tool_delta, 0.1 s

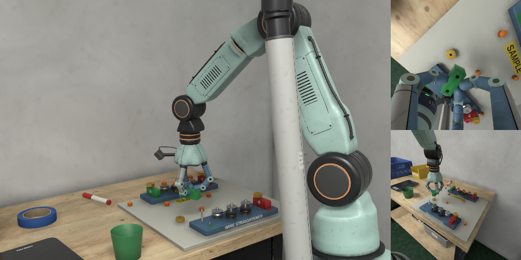R -21 413 1181, 0 100 1, 53 -1 85, 17, tips 0 -23 133, 8 11 128, -8 11 128. Base. Camera 509, 0 19 98, 100 2 0

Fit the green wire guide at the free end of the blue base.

R465484500500499516485t500514491i496491494m504491494 B500500500
